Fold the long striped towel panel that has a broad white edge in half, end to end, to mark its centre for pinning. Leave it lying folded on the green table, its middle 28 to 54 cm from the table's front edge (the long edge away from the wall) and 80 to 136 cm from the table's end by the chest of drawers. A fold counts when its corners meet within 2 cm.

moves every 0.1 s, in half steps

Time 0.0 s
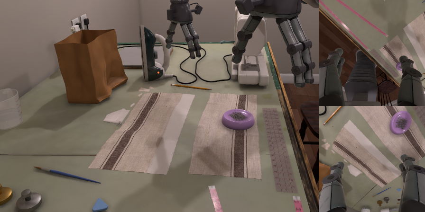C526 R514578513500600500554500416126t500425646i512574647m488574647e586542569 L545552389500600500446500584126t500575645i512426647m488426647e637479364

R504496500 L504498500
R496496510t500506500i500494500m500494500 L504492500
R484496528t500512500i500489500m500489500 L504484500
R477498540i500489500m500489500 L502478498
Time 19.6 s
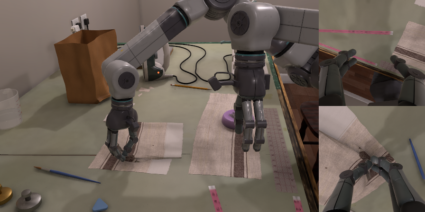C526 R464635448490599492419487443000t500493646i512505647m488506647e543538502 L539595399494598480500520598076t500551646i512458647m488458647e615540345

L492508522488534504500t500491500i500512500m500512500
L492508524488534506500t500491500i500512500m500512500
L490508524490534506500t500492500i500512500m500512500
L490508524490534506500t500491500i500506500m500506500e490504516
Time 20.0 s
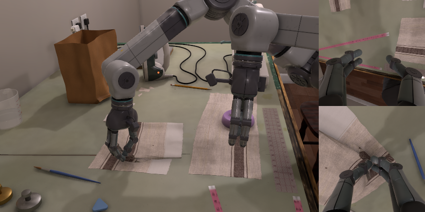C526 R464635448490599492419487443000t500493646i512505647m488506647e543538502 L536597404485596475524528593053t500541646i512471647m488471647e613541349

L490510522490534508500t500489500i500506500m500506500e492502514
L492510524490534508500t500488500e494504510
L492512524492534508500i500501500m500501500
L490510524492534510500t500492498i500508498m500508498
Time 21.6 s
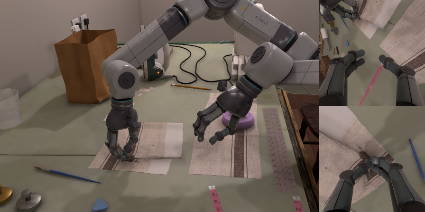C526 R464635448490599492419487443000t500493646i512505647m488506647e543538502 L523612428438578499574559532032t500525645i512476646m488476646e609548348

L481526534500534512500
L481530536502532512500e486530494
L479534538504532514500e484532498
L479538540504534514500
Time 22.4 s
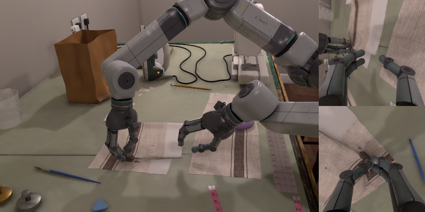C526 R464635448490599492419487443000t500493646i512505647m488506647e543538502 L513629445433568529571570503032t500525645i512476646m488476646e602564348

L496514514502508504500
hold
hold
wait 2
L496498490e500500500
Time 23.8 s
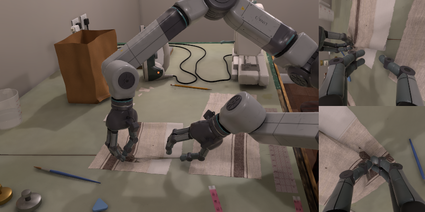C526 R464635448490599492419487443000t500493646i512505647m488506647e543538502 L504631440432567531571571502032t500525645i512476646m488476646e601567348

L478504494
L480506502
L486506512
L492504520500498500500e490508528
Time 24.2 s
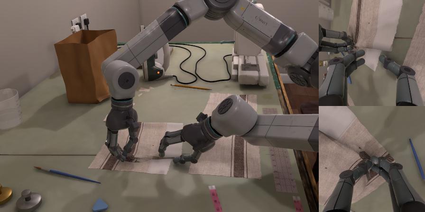C526 R464635448490599492419487443000t500493646i512505647m488506647e543538502 L499633440433567531571571502032t500525645i512476646m488476646e599569351

L498500524
L502496524
L508496526
L508494526
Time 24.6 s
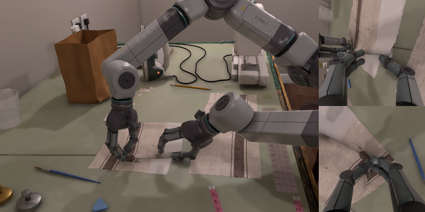C526 R464635448490599492419487443000t500493646i512505647m488506647e543538502 L499633446432567531571570502031t500525645i512476646m488476646e598569355

L508494524
L506494514
L504496504
hold
hold
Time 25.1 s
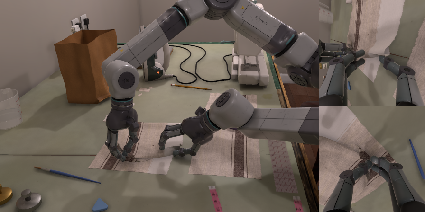C526 R464635448490599492419487443000t500493646i512505647m488506647e543538502 L500633449432567531571571502031t500525645i512476646m488476646e597570357

hold
L510496496
L518496490500502500500
L522494488
L522494490e504494488
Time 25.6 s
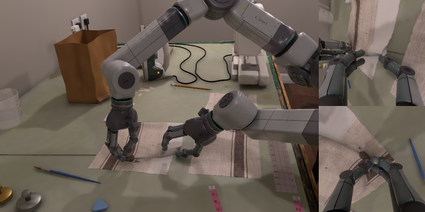C526 R464635448490599492419487443000t500493646i512505647m488506647e543538502 L502633447433567531571571502032t500525645i512476646m488476646e598569354

L524494494e504494490
L522496496e504498490
L522496504e502500496
L520498508
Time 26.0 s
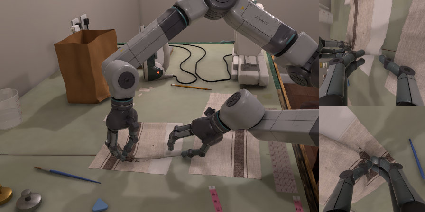C526 R464635448490599492419487443000t500493646i512505647m488506647e543538502 L506633447433567531571571502032t500525645i512476646m488476646e599568352

L516498514
L512498514
L508496510
hold
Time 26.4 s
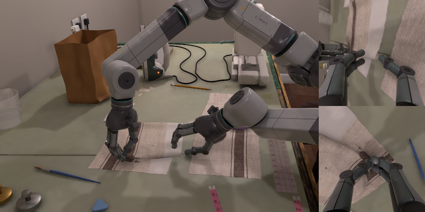C526 R464635448490599492419487443000t500493646i512505647m488506647e543538502 L509633449433567531571570502032t500525645i512476646m488476646e599568353

hold
hold
L496500502
L492502504
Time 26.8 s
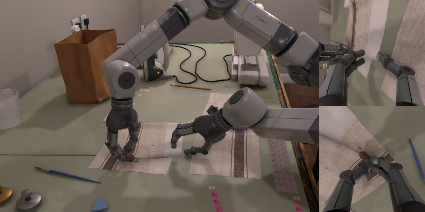C526 R464635448490599492419487443000t500493646i512505647m488506647e543538502 L508633450433567531571571502032t500525645i512476646m488476646e599568354

L490502504
L488498502
L486498502
L486498502
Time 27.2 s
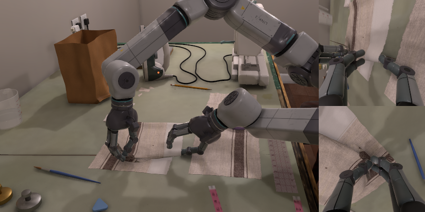C526 R464635448490599492419487443000t500493646i512505647m488506647e543538502 L505634451433567531571570502031t500524645i512476646m488476646e598569356

L486496500
L488496500
L488494500
L488492500500500502500
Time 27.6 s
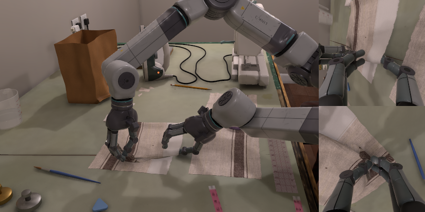C526 R464635448490599492419487443000t500493646i512505647m488506647e543538502 L501633451433567531571571501031t500525645i512476646m488476646e597570358

L488490500e496500514
L488490498e496496516
L488490498
L490488496
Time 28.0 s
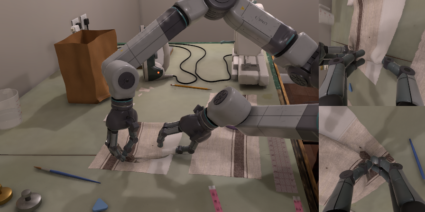C526 R464635448490599492419487443000t500493646i512505647m488506647e543538502 L498632451432567531571571502032t500525645i512476646m488476646e597569360

L496492498
hold
L502496500
hold
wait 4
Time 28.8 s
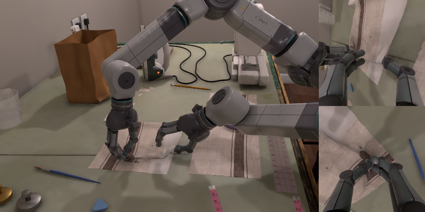C526 R464635448490599492419487443000t500493646i512505647m488506647e543538502 L497631451432567531570571502032t500525645i512476646m488476646e597569360

L500492496e496510502
L496486494e496514500
L492484492500498500500e496516500
L494482490e496514500
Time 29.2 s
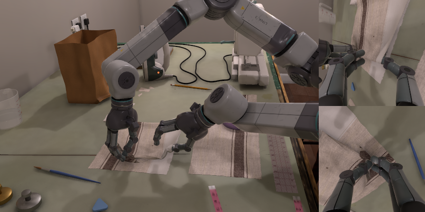C526 R464635448490599492419487443000t500493646i512505647m488506647e543538502 L496629450432567531571571502032t500525645i512476646m488476646e597570359

L496484490e498510498
L496482488e500502498
L498486488e500500498
L498486486e500498498
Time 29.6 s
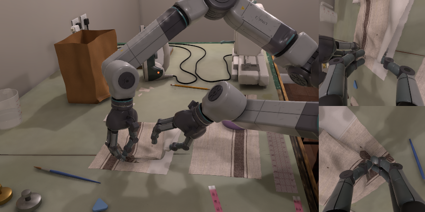C526 R464635448490599492419487443000t500493646i512505647m488506647e543538502 L494627447432567531571571502032t500525645i512476646m488476646e597570358

L498488486e500502496
L500488484
L500490484
L500490484
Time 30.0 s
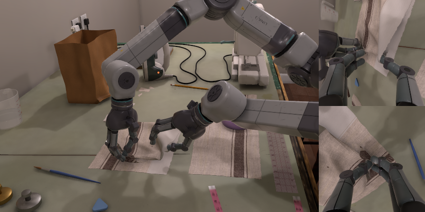C526 R464635448490599492419487443000t500493646i512505647m488506647e543538502 L493625444432567531571571502032t500525645i512476646m488476646e598569356

L502494490
hold
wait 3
L506498500t500496500i500504500m500504500
L506500502500502498500
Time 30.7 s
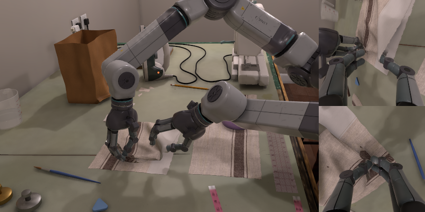C526 R464635448490599492419487443000t500493646i512505647m488506647e543538502 L494625443432567531571571502031t500524645i512477646m488477646e598569355

L508502502t500496500i500504500m500504500
L508502502500500500500t500496500i500504500m500504500
L510502502t500496500i500504500m500504500
L508500502t500496500i500504500m500504500
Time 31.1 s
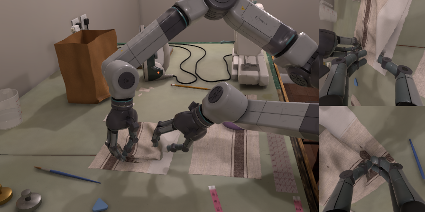C526 R464635448490599492419487443000t500493646i512505647m488506647e543538502 L495626444433567531571570502021t500519645i512482646m488482646e598569355

L510502502t500496500i500504500m500504500
L510502504t500496500i500504500m500504500
L508502502t500496500i500504500m500504500
L508502502t500496500i500504500m500504500
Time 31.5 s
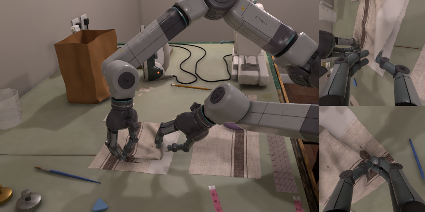C526 R464635448490599492419487443000t500493646i512505647m488506647e543538502 L496627445433567531571570502012t500514645i512486646m488486646e598570355

L510502502t500496500i500504500m500504500
L508500502t500496500i500504500m500504500
L506498502t500496500i500504500m500504500
Lt500496500i500504500m500504500
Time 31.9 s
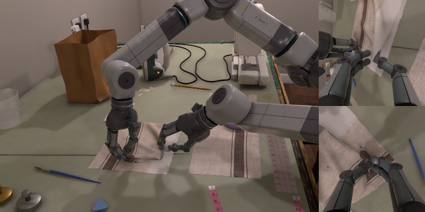C526 R464635448490599492419487443000t500493646i512505647m488506647e543538502 L497628445433567531571570502003t500510645i512490646m488490646e598570354

Lt500496500i500504500m500504500
Lt500496500i500504500m500504500
Lt500496500i500505500m500505500
Lt500495500i500505500m500505500
Lt500494500i500506500m500506500
Lt500496498i500503498m500504498
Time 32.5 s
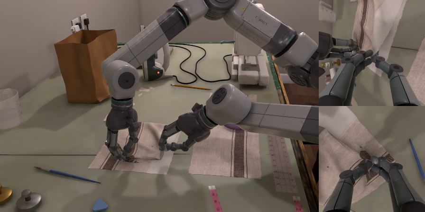C526 R464635448490599492419487443000t500493646i512505647m488506647e543538502 L497628445433567531571570502000t500507647i512495648m488494649e598570354

L504496500498502502500t500491496i500507497m500508497
L504498502488510506500t500487493i500511495m500512494
L504498504480520510500t500486494
L504496506476524512500m500512495e500480518
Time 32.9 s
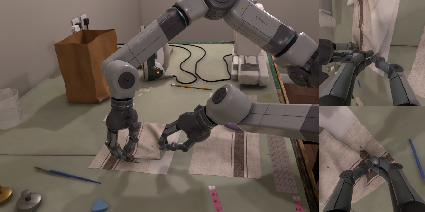C526 R464635448490599492419487443000t500493646i512505647m488506647e543538502 L497628446432567531567573488000t500506647i512496647m488494648e598569355

L504496506474526512500
L504494506474526512500
L504496504474526510500
L504496504474524510500e496502512
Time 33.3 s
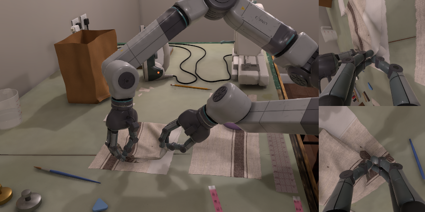C526 R464635448490599492419487443000t500493646i512505647m488506647e543538502 L497628447433567531556574462000t500505647i512496647m488494648e599564358

L504496506474524512500e496510506
L504496506474524512500
L504496504474526510500e496508506
L504494504474526510500e496516500
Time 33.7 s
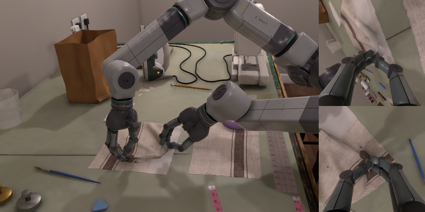C526 R464635448490599492419487443000t500493646i512505647m488506647e543538502 L498628448433567531541568439000t500505647i512496647m488494648e599564359

L504498504474526512500
L504496506474526512500e496508508
L504496506474524512500e496516502
L504496506476524510500e494522500
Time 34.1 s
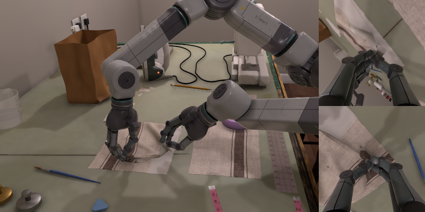C526 R464635448490599492419487443000t500493646i512505647m488506647e543538502 L498628450432567531522558422000t500505647i512496647m488495648e598566359

L504498504476524510500e494522500
L504496504474526512500
L504496504474526512500e498506506
L506496506474526512500e494514506
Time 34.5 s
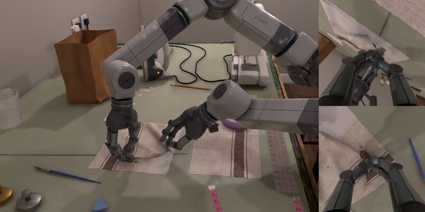C526 R464635448490599492419487443000t500493646i512505647m488506647e543538502 L498628451432567531501543410000t500505647i512496647m488495648e598567359

L504496504474524512500
L504500502474524510500e496510506
L504496504474526512500e496514502
L506498504474526512500
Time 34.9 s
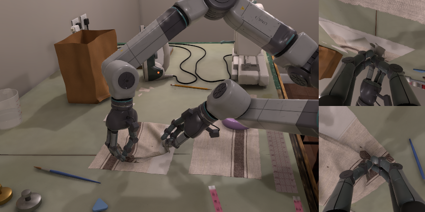C526 R464635448490599492419487443000t500493646i512505647m488506647e543538502 L498628452432567531481524405000t500505647i512496647m488495648e597569359

L504496504474526512500e498508504
L504496504474524510500e496516504
L504498504476524510500
L504498504476524512500e498508504
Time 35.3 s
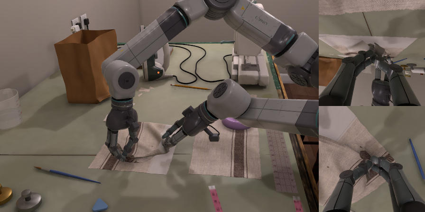C526 R464635448490599492419487443000t500493646i512505647m488506647e543538502 L499628452432567531463505407000t500505647i512496647m488495648e597570360

L504496502474526512500e496514502
L504496504474526510500
L504498502476524510500e496508506
L504496502484514508500
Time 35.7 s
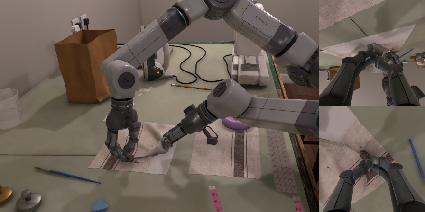C526 R464635448490599492419487443000t500493646i512505647m488506647e543538502 L499628453433567531447485416000t500505647i512496647m488495648e597570360

hold
hold
hold
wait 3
L512498494500502500500
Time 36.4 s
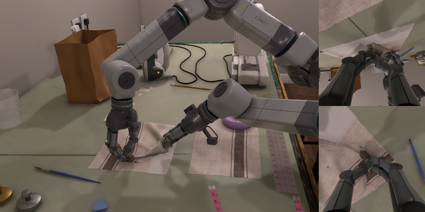C526 R464635448490599492419487443000t500493646i512505647m488506647e543538502 L499628453432567530447484417000t500505647i512496647m488495648e597571360

L520500490500504500500
L524502488498504502500
L524504488
L522506486496502502500
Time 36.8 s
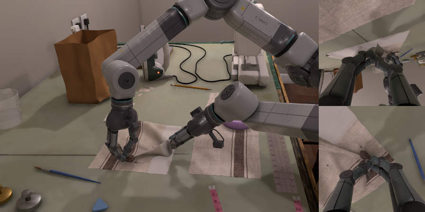C526 R464635448490599492419487443000t500493646i512505647m488506647e543538502 L503629451432567531445483418000t500505647i512496647m488495648e598570356

L522508486496504500500
L520510490496504500500
L518512488496504502500
L518514490496504502500
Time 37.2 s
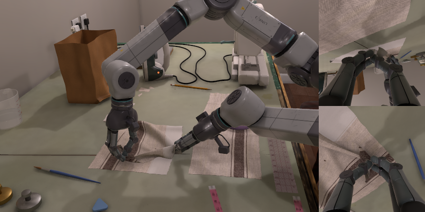C526 R464635448490599492419487443000t500493646i512505647m488506647e543538502 L507632448433567531443480420000t500505647i512496647m488495648e599570352

L514512490498504502500
L510506494
L506500496
hold
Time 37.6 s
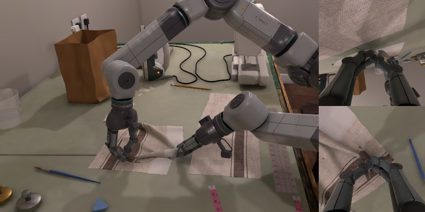C526 R464635448490599492419487443000t500493646i512505647m488506647e543538502 L508634447433567532442479421000t500505647i512496647m488495648e599571350

L504498500498500500500
hold
L502496500
hold
hold
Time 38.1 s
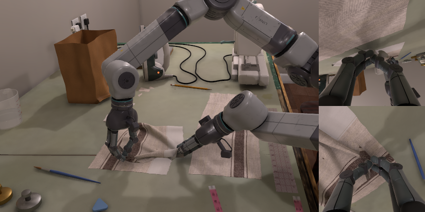C526 R464635448490599492419487443000t500493646i512505647m488506647e543538502 L508634447433567531442478421000t500505647i512496647m488495648e599571350

hold
hold
hold
hold
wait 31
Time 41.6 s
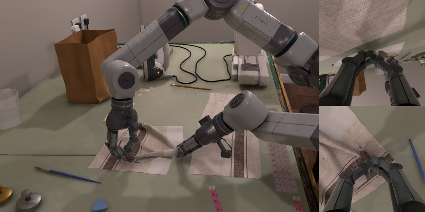C526 R464635448490599492419487443000t500493646i512505647m488506647e543538502 L508634447433567531442478421000t500505647i512496647m488495648e599571350

hold
L496494506
L488494510
L482494512
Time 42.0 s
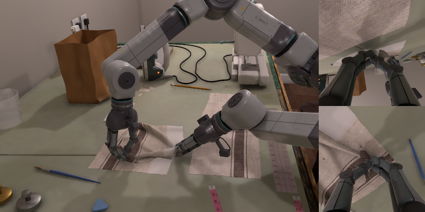C526 R464635448490599492419487443000t500493646i512505647m488506647e543538502 L507634448433567531442478421000t500505647i512496647m488495648e598571352

L482494510
L482494508
L482496506
L484498508
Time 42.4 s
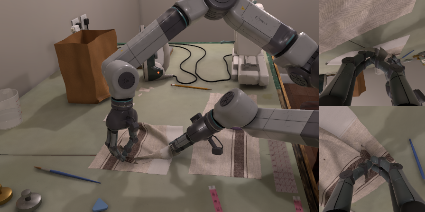C526 R464635448490599492419487443000t500493646i512505647m488506647e543538502 L502633450433567531442478421000t500505647i512496647m488495648e597572356

L484496506
L482496506
L484498506
hold
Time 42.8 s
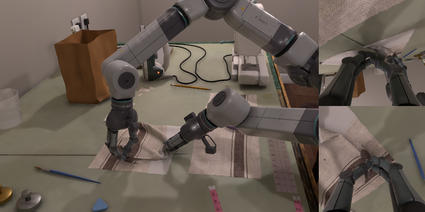C526 R464635448490599492419487443000t500493646i512505647m488506647e543538502 L498634452433567531442478422000t500505647i512496647m488495648e596573360

L498498500500498502500
hold
hold
hold
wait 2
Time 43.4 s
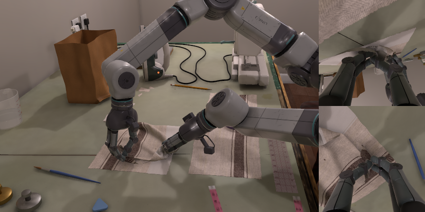C526 R464635448490599492419487443000t500493646i512505647m488506647e543538502 L497634452432567531443478421000t500505647i512496647m488495648e596574360

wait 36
R496496496502500500500 L504496496
R488496494 L504496494500502498500
R484498492 L502496494
R482498494 L502496494
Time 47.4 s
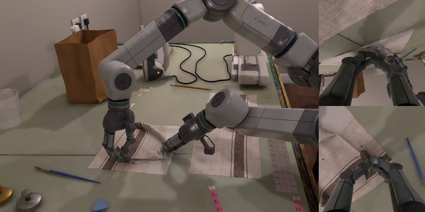C526 R462635447490599493419488442000t500493646i512505647m488506647e541539500 L497634451433567531442478422000t500505647i512496647m488495648e596573360

R482496496 L504498494
R484496496 L504498494
R484496496 L504498494
R482496496 L504496494
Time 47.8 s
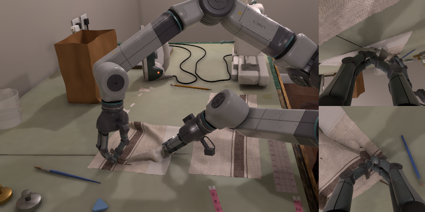C526 R457635446490599493419488442000t500493646i512505647m488506647e539542497 L498634450433567531442478422000t500505647i512496647m488495648e596573359

R482494498 L502496494
R484496498 L502496494
R492496500 Le500498504
hold
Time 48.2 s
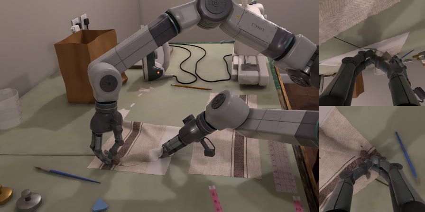C526 R454635446490599493419488442000t500493646i512505647m488506647e537544496 L497634449433567531442479421000t500505647i512496647m488495648e597573358

hold
hold
hold
hold
hold
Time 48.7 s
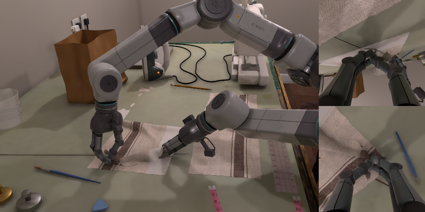C526 R454635446490599493419488442000t500493646i512505647m488506647e538544496 L497634449433567531442479421000t500505647i512496647m488495648e597572358

hold
hold
hold
hold
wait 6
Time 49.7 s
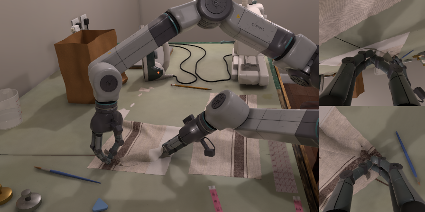C526 R454635446490599493419488442000t500493646i512505647m488506647e538544496 L497634449433567531442478422000t500505647i512496647m488495648e597572358

hold
hold
hold
hold
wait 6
